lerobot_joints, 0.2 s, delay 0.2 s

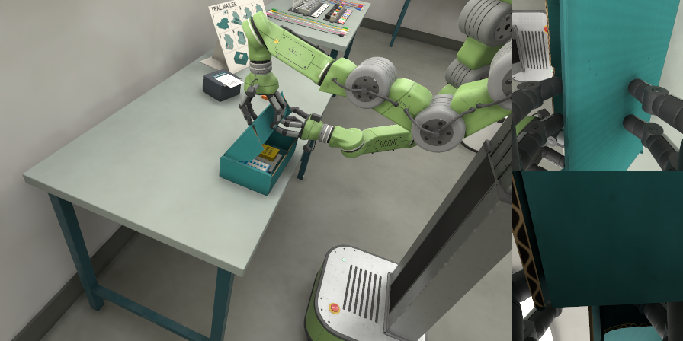R joints -37 -15 13 88 -85 -46 21, 562 -34 925, 100 -4 2, 4 100 3, 34, tips 18 -25 146, 18 24 147, -18 30 147, -18 -25 147. L joints -12 30 59 13 61 -147 -109, 581 86 972, -19 1 -98, 98 -1 -19, 54, tips 19 33 145, 18 -37 146, -18 -38 146, -18 32 146. Torso joints 723. Base. Camera 366 921 1506, 18 -74 -65, -93 -35 13
{"right_j1.pos": -37.2, "right_j2.pos": -15.5, "right_j3.pos": 13.3, "right_j4.pos": 88.4, "right_j5.pos": -84.7, "right_j6.pos": -46.1, "right_j7.pos": 21.2, "right_grip.pos": 27, "right_thumb_x.pos": 18.2, "right_thumb_y.pos": -25.1, "right_thumb_z.pos": 146.3, "right_index_x.pos": 18.4, "right_index_y.pos": 24.5, "right_index_z.pos": 147.0, "right_middle_x.pos": -18.4, "right_middle_y.pos": 29.6, "right_middle_z.pos": 147.0, "right_ring_x.pos": -18.4, "right_ring_y.pos": -24.9, "right_ring_z.pos": 146.8, "left_j1.pos": -11.7, "left_j2.pos": 29.8, "left_j3.pos": 58.7, "left_j4.pos": 13.0, "left_j5.pos": 61.5, "left_j6.pos": -147.2, "left_j7.pos": -109.0, "left_grip.pos": 43, "left_thumb_x.pos": 18.6, "left_thumb_y.pos": 33.3, "left_thumb_z.pos": 145.4, "left_index_x.pos": 18.4, "left_index_y.pos": -36.9, "left_index_z.pos": 146.0, "left_middle_x.pos": -18.4, "left_middle_y.pos": -38.1, "left_middle_z.pos": 146.0, "left_ring_x.pos": -18.4, "left_ring_y.pos": 32.3, "left_ring_z.pos": 145.9, "t1.pos": 722.6, "forward.pos": 0.0, "left.pos": 0.0, "turn_left.pos": 0.0}

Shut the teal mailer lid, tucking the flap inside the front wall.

{"right_j1.pos": -43.0, "right_j2.pos": -29.8, "right_j3.pos": 21.1, "right_j4.pos": 101.7, "right_j5.pos": -61.7, "right_j6.pos": -56.1, "right_j7.pos": 3.2, "right_grip.pos": 27, "right_thumb_x.pos": 18.2, "right_thumb_y.pos": -25.6, "right_thumb_z.pos": 147.0, "right_index_x.pos": 18.4, "right_index_y.pos": 24.6, "right_index_z.pos": 146.9, "right_middle_x.pos": -18.4, "right_middle_y.pos": 24.7, "right_middle_z.pos": 146.7, "right_ring_x.pos": -18.4, "right_ring_y.pos": -26.0, "right_ring_z.pos": 146.5, "left_j1.pos": -12.1, "left_j2.pos": 20.2, "left_j3.pos": 64.1, "left_j4.pos": 20.5, "left_j5.pos": 58.9, "left_j6.pos": -144.8, "left_j7.pos": -110.8, "left_grip.pos": 39, "left_thumb_x.pos": 18.6, "left_thumb_y.pos": 32.2, "left_thumb_z.pos": 145.8, "left_index_x.pos": 18.4, "left_index_y.pos": -33.8, "left_index_z.pos": 146.1, "left_middle_x.pos": -18.4, "left_middle_y.pos": -34.2, "left_middle_z.pos": 146.2, "left_ring_x.pos": -18.4, "left_ring_y.pos": 30.6, "left_ring_z.pos": 145.9, "t1.pos": 722.4, "forward.pos": 0.1, "left.pos": 0.1, "turn_left.pos": 0.0}
